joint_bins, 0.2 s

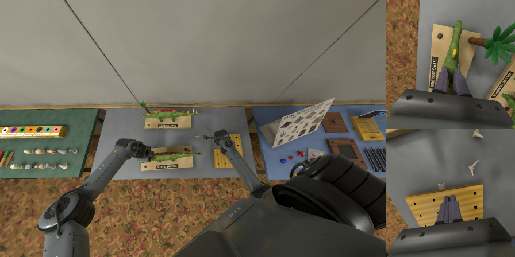R joints -17 -4 10 93 4 -76 108, 307 -297 71, 0 0 -100, 84 -54 0, 3. L joints 60 18 -100 63 -59 -17 13, 479 129 126, 1 0 -100, 87 -49 0, 18. Torso joints 707. Base. Camera 207 -31 996, 30 -20 -93, -56 -83 0

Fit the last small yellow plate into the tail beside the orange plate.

124 135 101 146 145 113 138 1 128 128 128 128 128 128 128 47 128 128 128 128
